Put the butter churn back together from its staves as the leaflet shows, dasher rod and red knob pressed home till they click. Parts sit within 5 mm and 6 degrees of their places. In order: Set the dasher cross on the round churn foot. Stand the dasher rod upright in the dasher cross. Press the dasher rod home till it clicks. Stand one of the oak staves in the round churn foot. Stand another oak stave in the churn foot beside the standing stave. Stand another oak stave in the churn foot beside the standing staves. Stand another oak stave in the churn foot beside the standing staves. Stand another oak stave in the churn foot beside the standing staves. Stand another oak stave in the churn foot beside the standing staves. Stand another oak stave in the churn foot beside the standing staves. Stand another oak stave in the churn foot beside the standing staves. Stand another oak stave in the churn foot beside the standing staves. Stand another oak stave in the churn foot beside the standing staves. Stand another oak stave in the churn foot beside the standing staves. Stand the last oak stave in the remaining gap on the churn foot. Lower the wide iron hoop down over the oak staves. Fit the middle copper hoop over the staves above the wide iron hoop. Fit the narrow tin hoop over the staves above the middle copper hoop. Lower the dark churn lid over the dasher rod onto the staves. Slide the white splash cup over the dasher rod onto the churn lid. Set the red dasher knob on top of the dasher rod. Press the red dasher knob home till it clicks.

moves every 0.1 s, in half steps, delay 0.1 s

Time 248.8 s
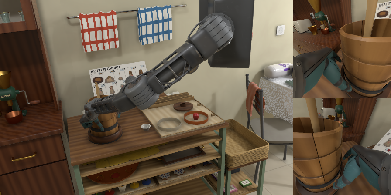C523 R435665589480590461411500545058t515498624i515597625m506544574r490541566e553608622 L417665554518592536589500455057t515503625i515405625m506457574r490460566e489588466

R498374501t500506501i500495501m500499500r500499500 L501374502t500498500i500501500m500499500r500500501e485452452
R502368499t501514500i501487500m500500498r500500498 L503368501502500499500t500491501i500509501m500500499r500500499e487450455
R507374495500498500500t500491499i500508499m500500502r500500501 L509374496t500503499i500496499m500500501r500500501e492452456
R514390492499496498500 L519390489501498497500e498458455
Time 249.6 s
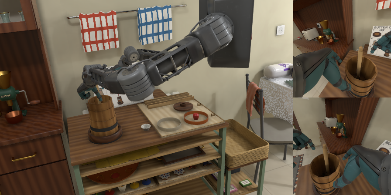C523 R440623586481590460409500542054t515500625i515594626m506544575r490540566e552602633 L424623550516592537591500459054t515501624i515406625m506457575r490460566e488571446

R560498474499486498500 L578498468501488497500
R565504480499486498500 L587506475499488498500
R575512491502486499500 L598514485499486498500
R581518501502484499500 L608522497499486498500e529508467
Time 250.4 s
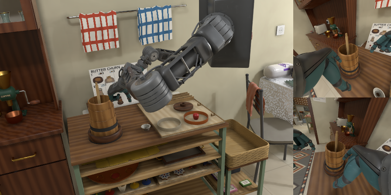C523 R470627583490590458403499522055t515499625i515594626m506544575r490540566e575605646 L462627545509591540598500478054t515501624i515406625m506457575r490460566e500576431

R603550546499480498500 L635550544499480498500e519582553
R603548546500480500500 L636552545500480500500e525590563
R605550546500480500500 L638552546500480500500e534594572
R604550544500480500500 L638552546500482500500e544592581
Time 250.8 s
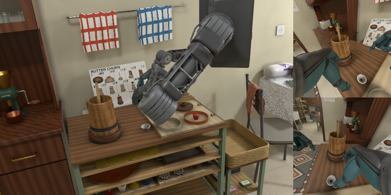C523 R492637592496590457400500509055t515499625i515594626m506544575r490540566e596596659 L489637553503591541600500492054t515501624i515406625m506457575r490460566e504592440

R604550544500480500500 L636550545498482501500e555590585
R604550544500480500500 L634552546498482501500e565584589
R604550544499480498500 L634550546500480500500e575576592
R602548543499480498500 L634548546501480502500e582564588
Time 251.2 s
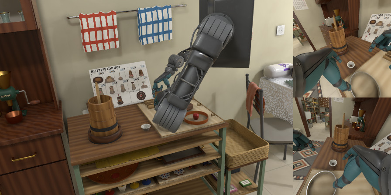C523 R514647601502591457400499494055t515499625i515594626m506544575r490540566e612580668 L516647562498591541600500506054t515501624i515406625m506457575r490460566e515610457

R593544538500482500500 L621544541501482502500e581552580
R582540532500484500500 L606538537500486500500e580538568
R565532524500486500500 L583532529500488500500e585530544
R550524520500490500500 L567524523500492500500e592524525
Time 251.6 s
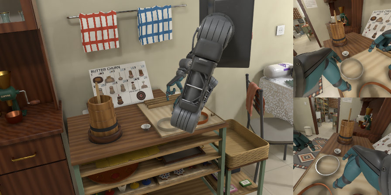C523 R533656609507590458402499482055t515499625i515594626m506544575r490540566e617563673 L540656570492591541598500518054t515501624i515406625m506457575r490460566e531621473

R541520515500492500500 L554520518500494500500e588518512
R535516511500494500500 L544516516500494500500e578512508
R529514511502494499500 L537514514500494500500e567506508
R526514510502494499500 L534512513500494500500
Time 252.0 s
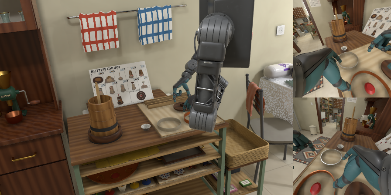C523 R542660612509591459403499476055t515499625i515594626m506544575r490540566e618558674 L552660574490591541597500524054t515501624i515406625m506457575r490460566e549625477

R527514508499494498500 L533512512
R526512508497494499500 L533512512502496499500
R526510508500494500500 L533512512502496499500e541500513
R526512510 L533510512500494500500e552498510
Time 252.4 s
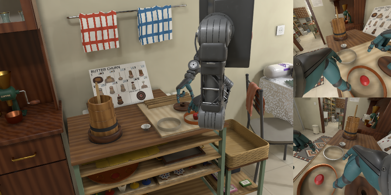C523 R548663614512590459404500473055t515499625i515594626m506544575r490540566e619557674 L559663577488591540596500527054t515501624i515406625m506457575r490460566e557625480

R526512510500496500500 L533512512e547498512
R524512509500494500500 L532512512500496500500e531496517
R513506505 L519508509
R505502502 L508502503500498500500
